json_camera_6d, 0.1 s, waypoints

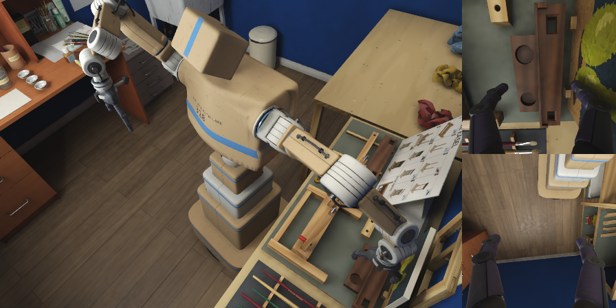R -401 -132 1112, 7 61 79, 68 55 -49, 126, tips 0 -74 146, 0 74 147. L 454 365 983, 13 54 83, 79 45 -41, 108, tips 0 63 146, 0 -61 146. Base. Camera 1100, -6 -61 -79
{"right": {"position": [-0.401, -0.132, 1.112], "rotation": [0.732, -0.566, 0.380, 0.678, 0.551, -0.487], "gripper": 0.126, "thumb": [0.000, -0.074, 0.146], "index": [0.000, 0.074, 0.147]}, "left": {"position": [0.454, 0.365, 0.983], "rotation": [0.595, -0.712, 0.374, 0.794, 0.446, -0.413], "gripper": 0.108, "thumb": [0.000, 0.063, 0.146], "index": [0.000, -0.061, 0.146]}, "base": [0.000, 0.000, 0.000]}

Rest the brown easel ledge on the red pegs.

{"right": {"position": [-0.401, -0.132, 1.112], "rotation": [0.732, -0.565, 0.380, 0.678, 0.550, -0.488], "gripper": 0.126, "thumb": [0.000, -0.074, 0.146], "index": [0.000, 0.074, 0.147]}, "left": {"position": [0.456, 0.378, 1.000], "rotation": [0.595, -0.712, 0.374, 0.794, 0.446, -0.414], "gripper": 0.107, "thumb": [0.000, 0.062, 0.146], "index": [0.000, -0.062, 0.147]}, "base": [0.000, 0.000, 0.000]}
